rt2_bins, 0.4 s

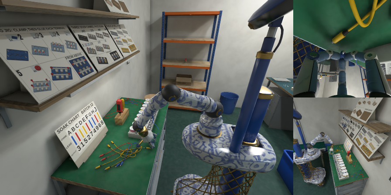R 435 35 22, -32 -41 -86, 42 -87 26, 7, tips 0 -13 132, 9 7 132, -7 5 131. Base. Camera 266 919 837, 21 -87 -43, -97 -24 0

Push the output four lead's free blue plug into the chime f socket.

0 128 127 127 128 128 128 255 128 128 128 128 128 128 128 128 128 128 128 128
